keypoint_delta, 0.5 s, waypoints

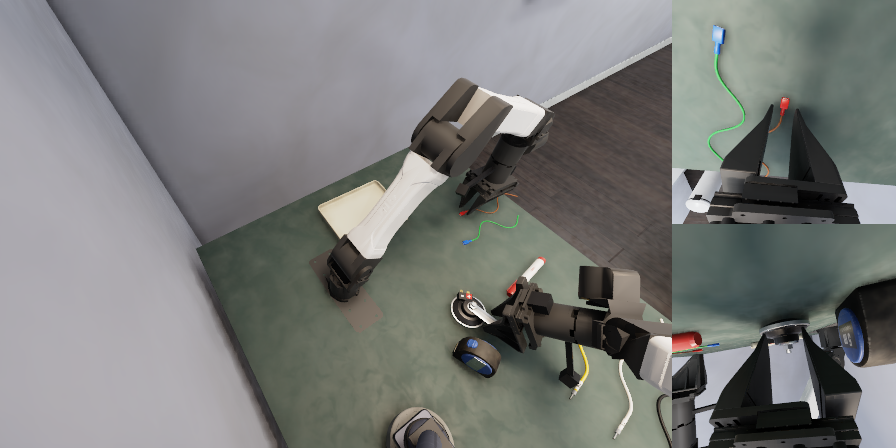R 310 609 211, -62 63 46, -61 -3 -79, 40. L 331 613 506, -5 100 -5, -49 2 87, 25. Camera 1457, 0 80 60, 100 0 0

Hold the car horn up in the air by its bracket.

R500500500500499501500499501 L499507498501499495497499505
